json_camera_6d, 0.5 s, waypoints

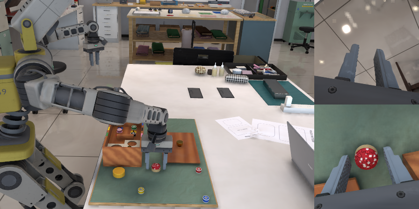R -4 230 1109, -3 91 41, -100 -3 -1, 52. L -361 -240 1709, -3 91 41, -72 27 -65, 25. Base. Camera 693, 3 -91 -41
{"right": {"position": [-0.004, 0.230, 1.109], "rotation": [0.001, 0.413, -0.911, -0.999, -0.029, -0.014], "gripper": 0.052}, "left": {"position": [-0.361, -0.240, 1.709], "rotation": [0.698, 0.309, -0.646, -0.715, 0.267, -0.646], "gripper": 0.025}, "base": [0.000, 0.000, 0.000]}

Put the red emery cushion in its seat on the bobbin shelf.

{"right": {"position": [-0.004, 0.230, 1.110], "rotation": [0.001, 0.413, -0.911, -1.000, -0.027, -0.014], "gripper": 0.029}, "left": {"position": [-0.361, -0.240, 1.709], "rotation": [0.698, 0.309, -0.646, -0.715, 0.267, -0.646], "gripper": 0.025}, "base": [0.000, 0.000, 0.000]}
